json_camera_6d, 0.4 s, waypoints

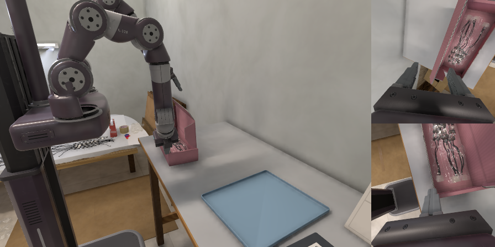R -84 118 928, -3 67 75, 95 -20 23, 0. L -63 -159 1101, 45 77 45, -78 59 -21, 72. Base. Camera 503, -3 -94 -34
{"right": {"position": [-0.084, 0.118, 0.928], "rotation": [-0.301, -0.718, 0.628, 0.953, -0.202, 0.225], "gripper": 0.000}, "left": {"position": [-0.063, -0.159, 1.101], "rotation": [0.427, 0.256, -0.868, -0.782, 0.587, -0.212], "gripper": 0.072}, "base": [0.000, 0.000, 0.000]}

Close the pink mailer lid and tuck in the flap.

{"right": {"position": [-0.086, 0.121, 0.929], "rotation": [-0.304, -0.717, 0.628, 0.952, -0.201, 0.232], "gripper": 0.000}, "left": {"position": [-0.042, -0.167, 1.114], "rotation": [0.570, 0.187, -0.800, -0.759, 0.493, -0.426], "gripper": 0.072}, "base": [0.000, 0.000, 0.000]}
